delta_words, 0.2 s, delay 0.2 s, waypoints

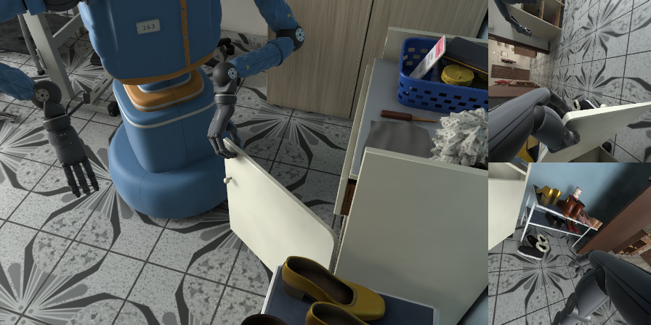R -440 867 772, 0 100 0, 45 0 -89, 96, tips 17 -13 122, 29 106 123, 6 107 125, -18 107 121. L -58 939 919, 49 82 -29, 68 -15 72, 18, tips 17 -29 124, 25 -64 125, 6 -64 125, -14 -64 121. Camera 1477, -2 73 68, 100 3 0

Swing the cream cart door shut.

R right 0 tipaway 0 L right 44 away 29 tipaway 2 cw 6 tipright 2 close 1t500499499i500500500m500500500r500500500
